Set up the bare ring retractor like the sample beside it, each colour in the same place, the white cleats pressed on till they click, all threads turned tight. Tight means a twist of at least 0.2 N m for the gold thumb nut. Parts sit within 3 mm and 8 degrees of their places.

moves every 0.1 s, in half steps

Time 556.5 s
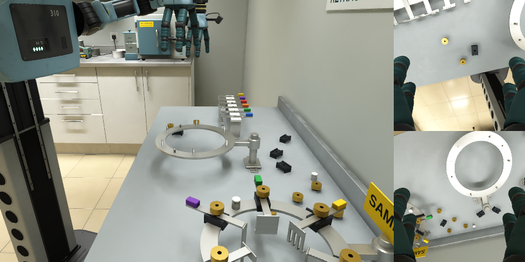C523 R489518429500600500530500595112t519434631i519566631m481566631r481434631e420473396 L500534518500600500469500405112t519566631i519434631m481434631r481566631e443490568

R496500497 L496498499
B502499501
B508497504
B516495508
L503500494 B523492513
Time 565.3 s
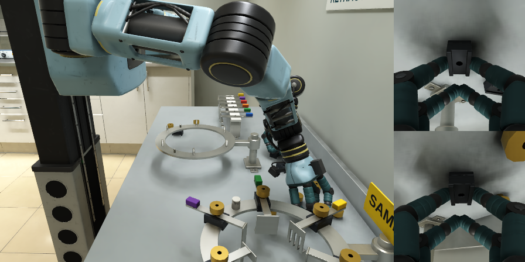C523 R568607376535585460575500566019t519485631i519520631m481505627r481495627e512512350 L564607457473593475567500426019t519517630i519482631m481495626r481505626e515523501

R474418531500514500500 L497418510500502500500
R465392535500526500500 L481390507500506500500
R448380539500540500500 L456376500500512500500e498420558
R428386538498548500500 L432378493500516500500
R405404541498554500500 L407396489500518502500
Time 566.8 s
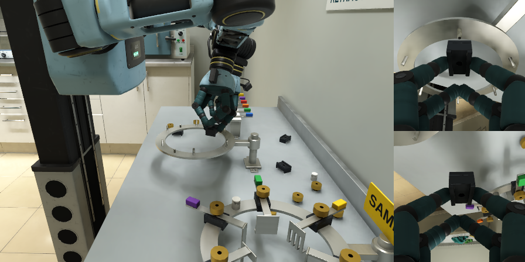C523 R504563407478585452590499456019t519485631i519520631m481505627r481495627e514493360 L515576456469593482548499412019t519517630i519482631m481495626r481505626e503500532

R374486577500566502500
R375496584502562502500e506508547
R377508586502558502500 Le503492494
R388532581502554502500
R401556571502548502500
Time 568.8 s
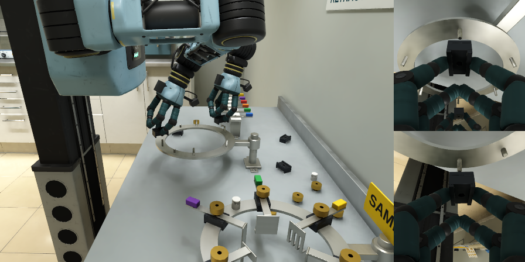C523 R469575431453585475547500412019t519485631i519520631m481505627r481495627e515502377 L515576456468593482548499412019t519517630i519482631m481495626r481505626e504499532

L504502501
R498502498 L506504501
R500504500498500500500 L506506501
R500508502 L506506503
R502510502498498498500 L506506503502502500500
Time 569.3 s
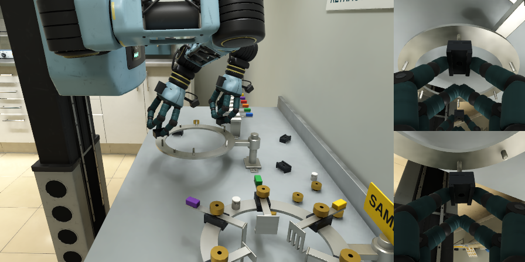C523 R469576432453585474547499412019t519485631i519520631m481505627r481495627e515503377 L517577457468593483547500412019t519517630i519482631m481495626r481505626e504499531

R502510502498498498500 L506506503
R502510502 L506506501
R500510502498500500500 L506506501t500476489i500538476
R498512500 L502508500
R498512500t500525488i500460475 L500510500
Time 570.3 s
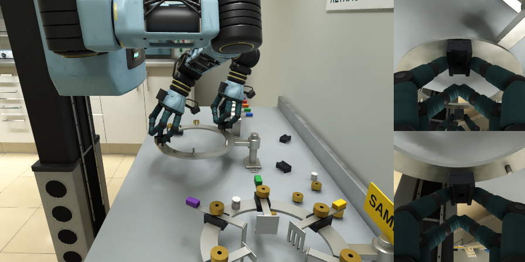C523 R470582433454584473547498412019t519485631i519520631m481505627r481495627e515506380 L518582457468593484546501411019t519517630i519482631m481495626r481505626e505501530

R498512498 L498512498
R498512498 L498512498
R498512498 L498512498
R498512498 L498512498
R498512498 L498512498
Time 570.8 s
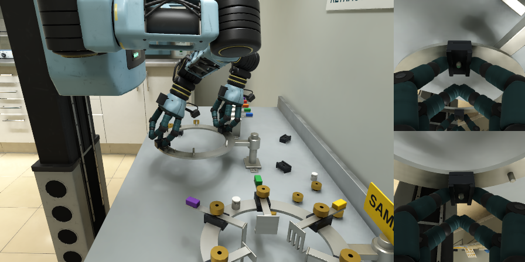C523 R470585432454584473548498412019t519485631i519520631m481505627r481495627e515507381 L518585457468593484546501411019t519517630i519482631m481495626r481505626e506503529

R498512500 L498512498
R498510500 L498510498
hold
hold
R498498498 L498498498
hold
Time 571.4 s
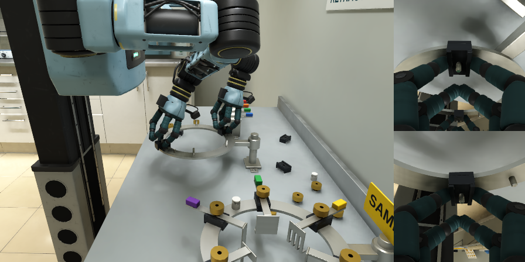C523 R470586433454585473547498412019t518485631i519520631m481505627r481495627e515508381 L518587457468594484546501411019t519517630i519482631m481495626r481505626e506504529

hold
hold
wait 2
R498500498t500513495i500477490m500487493r500513493 Lt500487495i500522490m500512493r500488493
Rt499500500i500501500m500499500r500499500 Lt499500500i500501500m500499500r500499500
Rt500498500i500502500m500502500r500498500 Lt500502500i500498500m500498500r500502500
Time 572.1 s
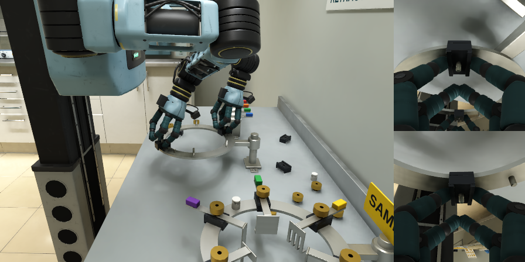C523 R470586433454584473548498412021t518485631i519521631m481506627r481495627e515508381 L518587457468593484546501411021t518518630i519481631m481494626r481506626e506504529

Rt500496500i500503500m500504500r500496500 Lt500504500i500496500m500496500r500504500
Rt501491500i500507500m500511502r500489502 Lt500507501i500495500m500490502r500511502
Rt501490500i500507499m500513503r500486503 Lt500507500i500494499m500487503r500513503
Rt501491500i500503499m500513503r500487503 Lt500503501i500497500m500487504r500513504
Rt500493500i500498500m500509502r500491502 Lm500491503r500510503
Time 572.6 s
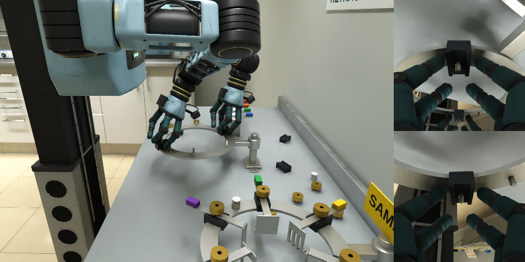C523 R470586432454584473547498412038t519475631i519529631m481518630r481481630e515508381 L518587457468593484546501411035t518526631i519475631m481482629r481518629e506504529

Rm500506501r500494501 Lm500494501
R496498499i500497500 L498496500m500496501r500504501
R502486500t500499501 L502486500
R514466502t500501501 L510468501
R529450482500508498500t500504500i500496500m500498500r500502500 L536454491500490502500t500497499i500504499m500504499r500496499
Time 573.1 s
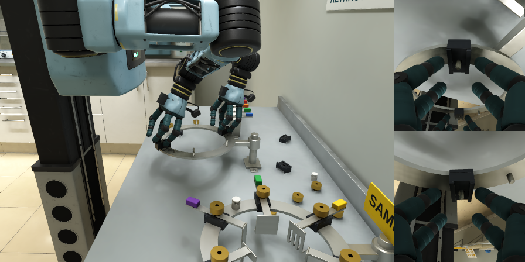C523 R471583433454584473547498412038t519471631i519525631m481524631r481476631e515507380 L519584458468594484546501411034t518525631i519475631m481475631r481524631e506503529

R539444439500524498500t500505500 L571450471497470504500t500488497i500517495m500517495r500483495
R543448395502542498500t500506499 L600456451495446505500t500495498i500508498m500508498r500492498
R541456364502556498500t500503499i500496499m500497499r500503499 L616466437493424505500t500487496i500520493m500520493r500480493
R535466351501568496500t500510497i500484495m500484495r500516495 L620480434491406505500t500504502i500494503m500493503r500507503
R527472348501576496500t500504499i500493498m500494499r500506499e395466285 L620496434489394505500i500492503m500491503r500509503e520506460
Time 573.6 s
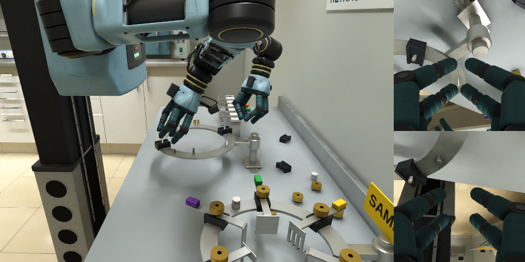C523 R480573412450586490518499402024t519479630i519518630m481519630r481481630e511497347 L540576448474592469578501437007t518514628i519490627m481491627r481509627e510502523

R521476349499582496500t500512496i500482493m500483494r500517494 L620512438487386504500
R519480349499586496500t500496502i500509503m500508503r500492503 L618530438486382500500
R521484349499590496500t500495502i500510503e276548338 L614546439484382498500
R521488349499592496500e252574379 L608560438484384496500
R521494347496596497500e251582431 L601572439485392494500
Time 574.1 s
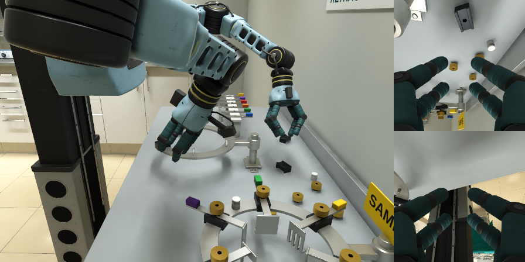C523 R486569380458588523453501412023t519479631i519519631m481519631r481481631e468501306 L566583434509587452598501519026t518521631i519479631m481479631r481521631e515505513

R519500347496598497500e271576478 L591582440487402492500
R519506349494600499500 L574580446489422490500e520526386
R519510349494600499500 L552568457493446491500e508538410
R519514349494600499500 L530548472495468493500e502538442
R519520351494600499500 L514528486
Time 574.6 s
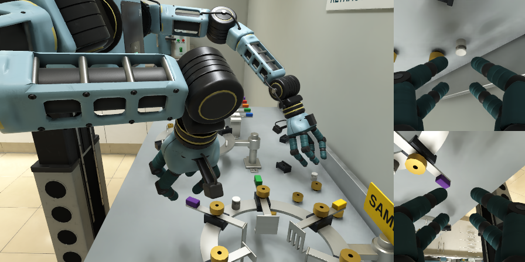C523 R492570348486588545405501468026t519479631i519521631m481521631r481479631e426515307 L583599423537583459575500566026t518521631i519479631m481479631r481521631e518511493

R518522353494600501500
R520526353494598501500
R520528353494596501500e471506516
R523530352494592501500e484510510
R522536356494588503500e500510502
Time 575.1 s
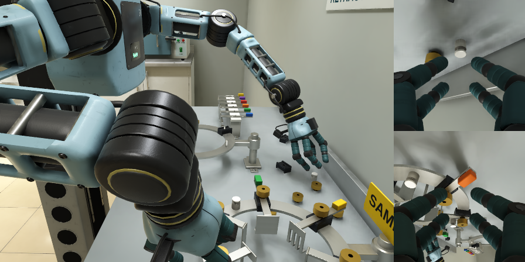C523 R498575316517590541408500539026t519478631i519521631m481521631r481479631e415518312 L583600422539583459573499568026t518521631i519479631m481479631r481521631e518512491

R522544360494584503500e511506495
R523566392495578503500e517506492
R526598443495572503500e517504492
R528608488496558501500e521506491
R527596510496542501500e526504489
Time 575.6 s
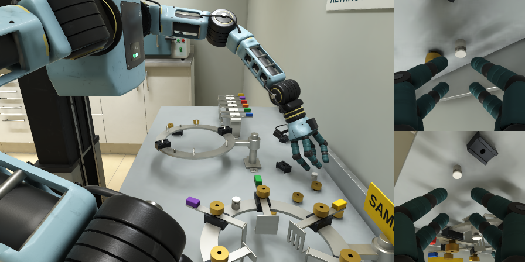C523 R505592296534591525443499582026t519478631i519521631m481521631r481479631e418519310 L583600422539583459573499568026t518521631i519479631m481479631r481521631e518512491

R518564513496526499500
R509534509
R501512504498504500500 L496498501
hold
hold
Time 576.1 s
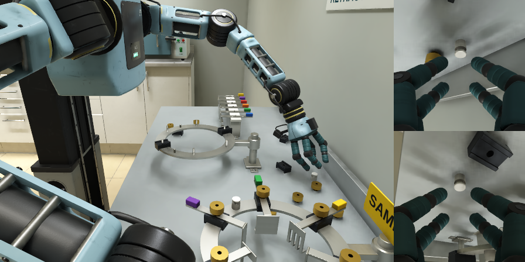C523 R508600297536591520452500588026t519478631i519521631m481521631r481479631e421519309 L583600422539583459573499568026t518521631i519479631m481479631r481521631e518512491

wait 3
R499498504 L497498506
hold
hold
R497498504
hold
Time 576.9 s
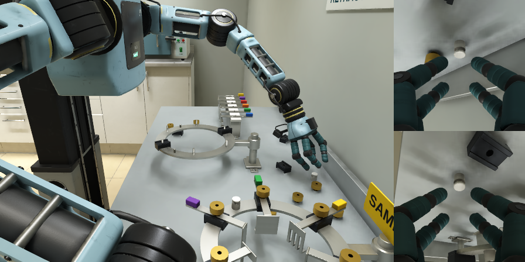C523 R508600298536591519452500588026t519478631i519521631m481521631r481479631e421519309 L583600423539583459573499568026t518521631i519479631m481479631r481521631e518512492

hold
R503506505 L502506500500498500500
R507514507e522490489 L505516497
R511524508e530482484 L507524493500498502500
R511528508e535476483 L510528489
R509526507e534480485 L510524489
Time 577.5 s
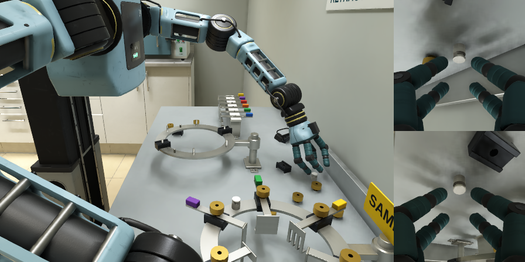C523 R510604298536591520452500588026t519478631i519521631m481521631r481479631e425517307 L585604421538583460573500569026t518521631i519479631m481479631r481521631e518517489

R505522507t500504500i500496500m500495500r500505500e530484488 L507520491t500495500i500505500m500505500r500495500
R503514506e523488491 L503514494
R503508505t500504500i500495500m500495500r500505500e521490493 L502510498t500494500r500495500
Rt500504500i500496500m500495500r500506500 Lt500494500i500505500m500505500r500495500
R500500502t500504500i500496500m500495500r500505500 Lt500495500i500505500m500505500r500495500
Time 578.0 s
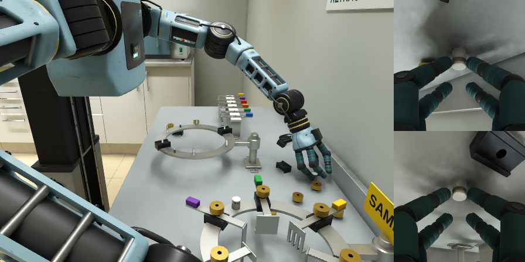C523 R511608299536591520452500588017t519483631i519516631m481516631r481484631e430514305 L587607420538583460572500569015t518515631i519484631m481484631r481516631e517521486

Rt500504500i500496500m500495500r500505500 Lm500505500r500495500
Rt500504500i500495500m500495500r500504500 Lt500500499i500499500m500505500r500495500
Rt500507497i500488495m500489495r500512495 Lt500494498i500508497m500506498r500494498
R496494501t500515493i500476488m500478488r500523488 L495496503t500485493i500522490m500518491r500482491
R490478499t500521488i500467479m500471480r500529480 L488478511t500478489i500533482m500527483r500473483
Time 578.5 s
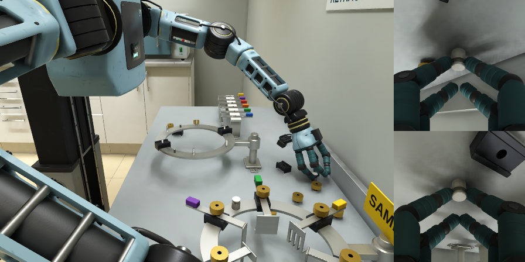C523 R511608299536591519452500588010t519487630i519513631m481506629r481494629e430514305 L586607420538583460572500569011t518512631i519485631m481493629r481506629e517521486

R482454496500498500500t500520489i500469480m500475483r500525482e473488506 L479454523500504500500t500478488i500534479m500525483r500475482
R475418490500486500500t500521490i500468480m500475483r500526483e458488512 L464422537500522500500i500534479m500524484
R471388488500470500500t500520490i500468480r500525483 L451396550500544500500r500476484
R476366497500454500500 L433388561498566500500
R484362512500444500500 L415394571498580500500
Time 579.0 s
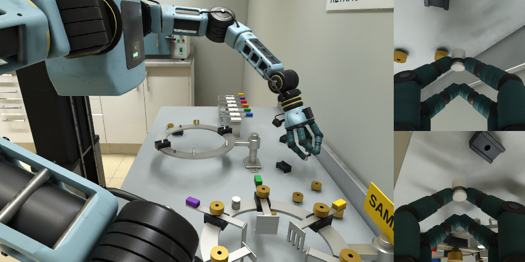C523 R507590297533591524440500580008t519488629i519513630m481505628r481495628e421512308 L578591427529583453585499553009t518511630i519486631m481495628r481505628e517509504

R493378550500438500500e492496503 L403408575498590502500
R498402589500432500500e504502499 L392422576498598502500
R500430619500428500500 L383440573498604502500
R499448635502424500500 L373454569498608502500
R498464643502422500500 L366470564500612502500
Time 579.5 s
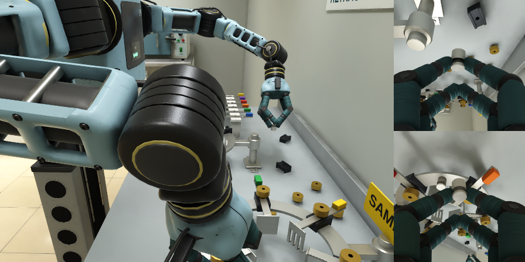C523 R505570315517592536409501542008t519488629i519513630m481505628r481495628e421511308 L554576443492583445599499484009t518511630i519486631m481495628r481505628e508508526

R498472647502420500500e553494481 L362482562500614502500
R495480649502418500500e566494479 L360492559500614502500
R491486648502416500500e580494479 L359498557499612504500
R485490649502414500500 L357502555499610504500
R479496649502414500500 L355504553500606502500
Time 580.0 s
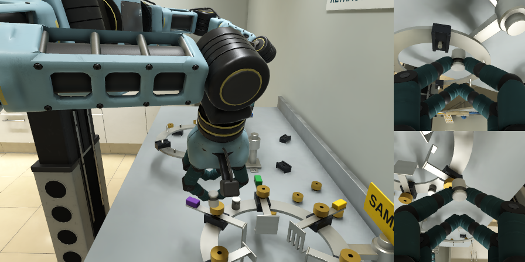C523 R504565347493592539402500481008t519488629i519513630m481505628r481495628e435509304 L523574455454583469555500416009t518511630i519486631m481495628r481505628e504508532

R473502650502416500500 L353506552500602502500e495492507
R467506649502416500500 L353506552502596502500e495494507
R461512648502418500500 L355508553502588502500e495498505
R456516645502420500500 L362510551502578502500e493506509
R452520643502424500500 L383512542500558502500e493508507
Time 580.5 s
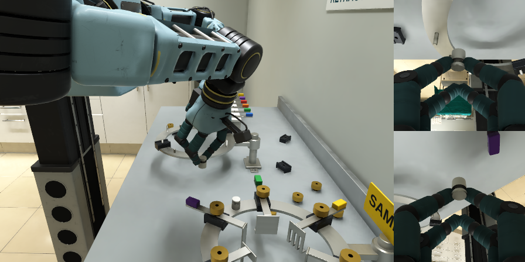C523 R497567378471592527431499427007t519489629i519512630m481505628r481495628e465505305 L492576467445583507489500401008t518511630i519486631m481495628r481505628e502508534

R446524642502426500500 L413514532500540502500e495508505
R444526642502430500500 L447510521
R444528640502434500500
R445530636502440500500 L491500505500502502500
R446530630504448501500
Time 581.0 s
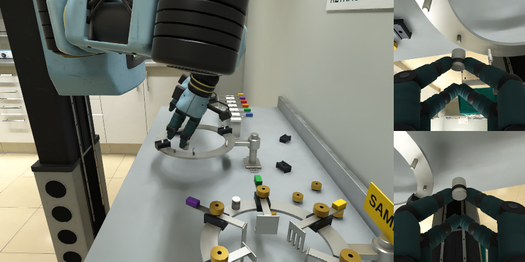C523 R486573408460591508477498403007t519489629i519512630m481505628r481495628e501505329 L481578472447583516471500404008t518511630i519486631m481495628r481505628e501509535

R453530607504462501500
R465528580504474501500
R478518545502486498500 L496500497
Re510502528
Rt500516493i500472483m500478486r500522486
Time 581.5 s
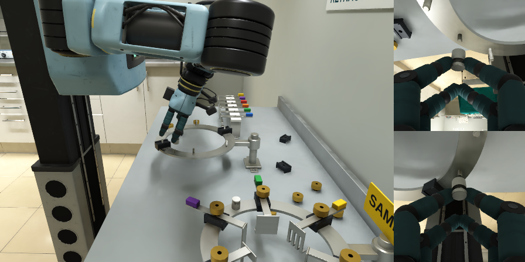C523 R479578424459591501497499400007t519489629i519512630m481505628r481495628e512510350 L481578472446583516471500404008t518511630i519486631m481495628r481505628e501509535

Rt500510496i500480489m500486492r500514492 Lt500479490i500534478
Rt500507498i500485493m500491496r500509496
hold
hold
R498500498 L498500498
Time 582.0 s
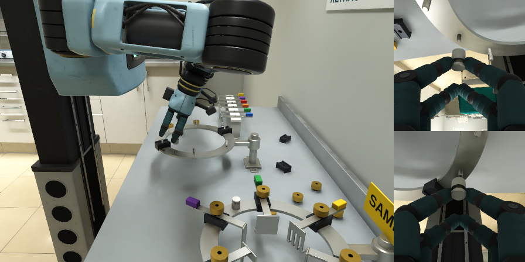C523 R479578424460591501496500400008t519487630i519512630m481506629r481494629e512510350 L481578472446583516471500404008t518511630i519486631m481495628r481505628e501509535

R499502496
hold
L498500498
hold
hold
R496500497 L498502498
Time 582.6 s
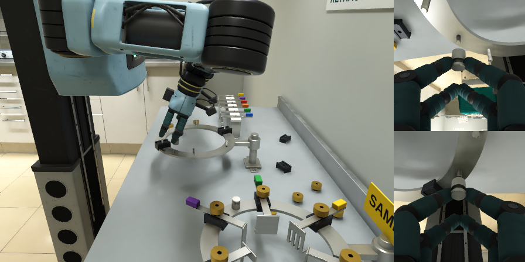C523 R479579423460591501496500400008t519487630i519512630m481506629r481494629e512510349 L481578471446583516471500404008t518511631i519486631m481495628r481505628e501509535

R494504497500500498500 L498506498502500500500
R494508497501500494500 L498508498
R492510499 L498510498
R492510499501500494500 L500510498502500500500
R492510499501500494500 L500510498
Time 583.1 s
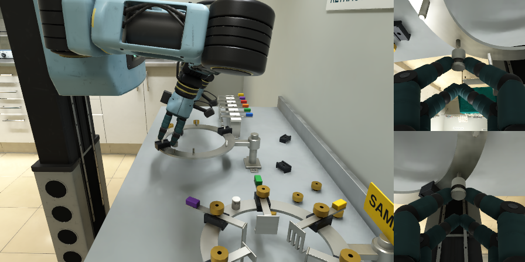C523 R478580423463593502496500400008t519487630i519512630m481506629r481494629e512510350 L481580471446582517471501404008t518511631i519486631m481495628r481505628e502510534

R494512497501500494500 L498510498
R496512497 L498510500
R496512499 L498512500
R498512500 L498512500500500498500
R498512500 L498512498
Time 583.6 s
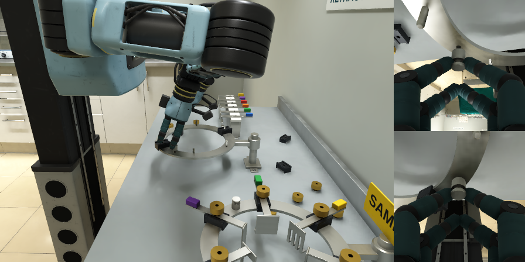C523 R478583423465593502496501400008t519487630i519512630m481506629r481494629e512511350 L481583471446582517471501404008t518511631i519486631m481495628r481505628e503511533

R498512500 L498512498
R496512499 L498512498
R496512497 L498512498
R498512498 L498512498
R498498498 L498498498
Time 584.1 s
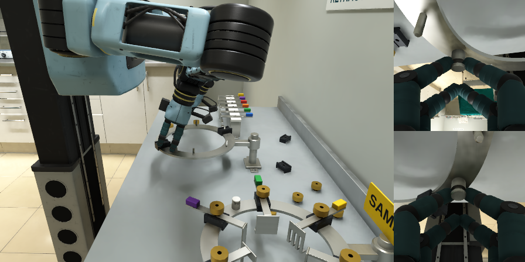C523 R477585423465594502496501400008t518487630i519511630m481506629r481494629e512512351 L481584471447583517471502404008t518511630i519486631m481495628r481505628e503512532

Rt500510496i500485493m500488494r500512494
hold
hold
hold
hold
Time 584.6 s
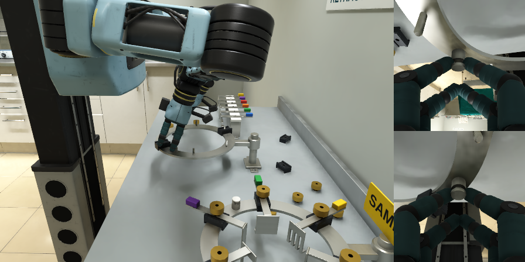C523 R477585423465594502496501400008t518487630i519511630m481506629r481495629e512512350 L481584471446583517471502404008t518511631i519486631m481495628r481505628e503512532

Ri500486494m500490495r500510495 L498500498t501478488i500537475m500526482r500474482
L498502498t501470481i500545463m500535470r500466470
L498506498t501469480i500545461m500536469r500465469
L498510498t500469480i500546460m500536468r500464468
L498514498i500546459m500536467r500464467
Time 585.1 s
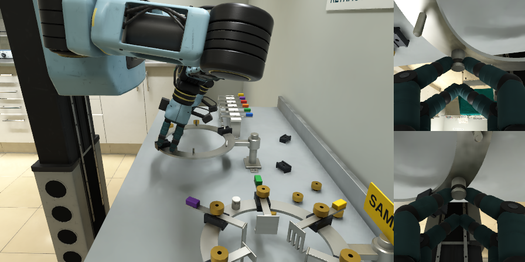C523 R477585423465594502496501400008t518487630i519512630m481506629r481495629e512512350 L481585471447583517471502404007t518510630i519486631m481495628r481504628e503512532

L498516500m500537466r500463466
L498518498t501468477i500546460
L498522498
L498524498
Ri500485493m500489494r500511494 L500526500
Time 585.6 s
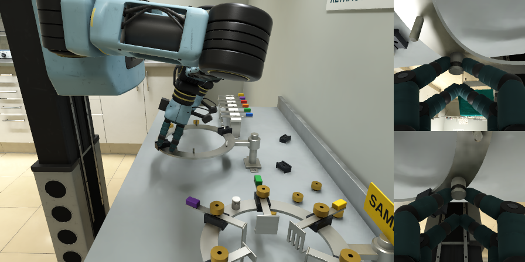C523 R477585423465594502496501400008t518487630i519512630m481506629r481495629e512512350 L481586471447583518471502404008t518508628i519484631m481495628r481504628e503513532

Rt500512495i500481491m500485492r500515492 L500496500
R500500500 Lt501470480
hold
hold
hold
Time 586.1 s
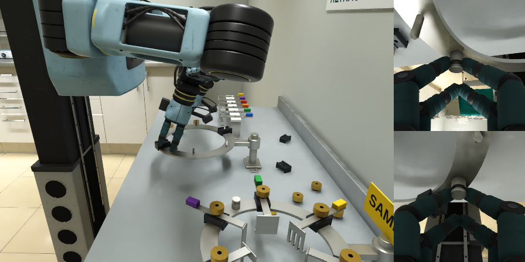C523 R477585423465593502496501400007t518488630i519511630m481506628r481495629e512512350 L481585471447583517471501404008t518508628i519484631m481495628r481504628e503513532

hold
R498502500t500514494i499479490m500484491r500517491 L500502502
R498506500t500515493i499478488m500482490r500518489
R498508500
R500512500t500517492i499475486m500479487r500521487
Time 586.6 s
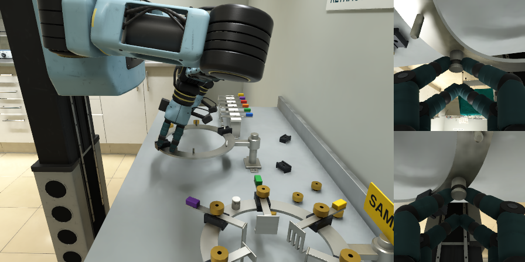C523 R477585423465594502496501400006t518488630i519511630m481506628r481495629e512512351 L481585471446583517471501404008t518508628i519484631m481495628r481504628e503513532

R500514500t500520490i499470482m500475483r500525483
R500516498t501522488i499466478m500471479r500529479
R500520498t501525485i499463472m500467474r500533473
R502522498t501528483i500460468m500464470r500536469
R503522496t500530480i500457462m500462464r500538463
